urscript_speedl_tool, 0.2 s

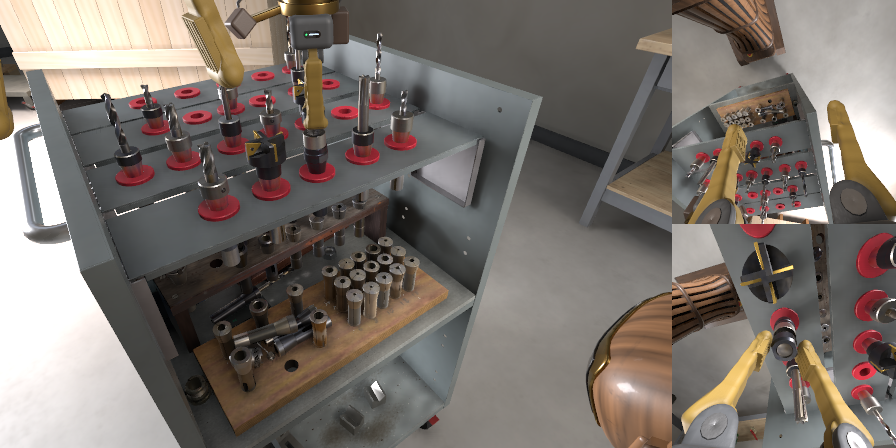R -33 212 520, 0 100 0, -11 0 99, 31. L -115 70 212, 1 100 -2, -82 -1 -57, 100. Camera 654, -1 62 79, 100 2 0

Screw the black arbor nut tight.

speedl(in_tool([-0.002, 0.000, -0.001, 0.00, 0.00, -2.19]), a=5) # right
rq_move(149) # right
speedl(in_tool([0.000, 0.000, 0.000, 0.00, 0.00, 0.00]), a=5) # left
rq_move(0) # left
